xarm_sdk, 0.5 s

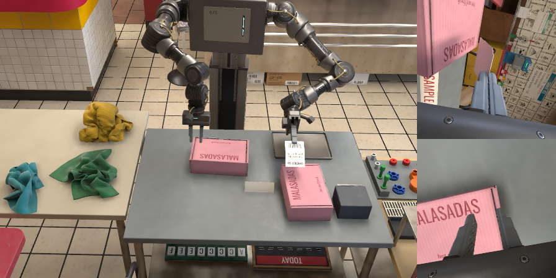R 629 -73 938, 21 0 -98, 4 -100 1, 30. L 622 331 961, 96 7 -26, 26 1 96, 0. Camera 2071 164 2092, -78 -10 -62, -13 99 0
right.set_servo_cartesian([629.3, -72.8, 937.8, 179.5, -12.2, 2.7])
right.set_gripper_position(232)
left.set_servo_cartesian([622.5, 330.7, 961.0, 105.2, -0.3, 94.1])
left.set_gripper_position(1)

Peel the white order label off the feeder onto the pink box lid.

right.set_servo_cartesian([629.1, -73.1, 937.9, 179.6, -12.2, 2.7])
left.set_servo_cartesian([590.1, 203.6, 948.9, 107.0, -0.2, 92.9])
left.set_gripper_position(0)
